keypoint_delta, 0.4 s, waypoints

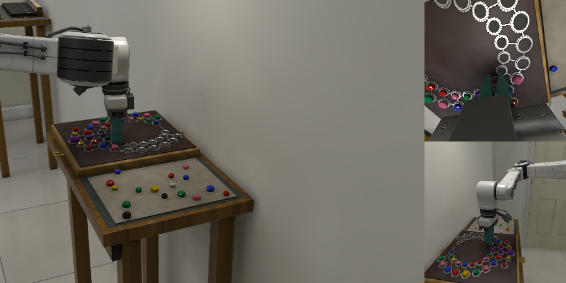R -231 557 1290, 0 100 0, 26 0 -96, 12. Base. Camera 600, 1 40 92, 100 -4 0

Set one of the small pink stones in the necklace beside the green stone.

R500499500496501515504501486 B500500500
